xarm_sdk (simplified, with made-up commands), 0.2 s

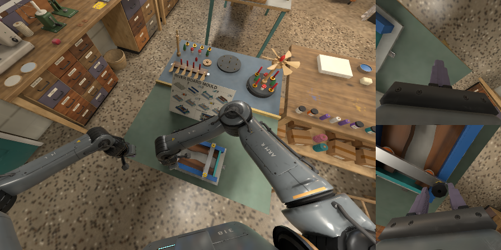R 322 54 933, 0 0 -100, -99 -14 0, 46. L 408 283 953, 0 0 -100, 1 100 0, 0. Base. Head -12 67. Camera 217 -12 1707, 38 -8 -92, -20 -98 0
right.set_servo_cartesian([321.7, 54.1, 933.4, 179.9, 0.0, -81.9])
right.set_gripper_position(420)
left.set_servo_cartesian([408.3, 282.9, 952.8, 180.0, -0.1, 179.3])
left.set_gripper_position(0)
base.move(0.0, 0.0, 0.0)
head.move(-11.6, 67.0)

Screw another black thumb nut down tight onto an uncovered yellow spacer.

right.set_servo_cartesian([327.5, 42.7, 949.4, 179.9, 0.0, -80.9])
right.set_gripper_position(456)
left.set_servo_cartesian([408.4, 282.7, 952.3, 180.0, -0.1, 179.3])
left.set_gripper_position(1)
base.move(0.0, 0.1, 0.0)
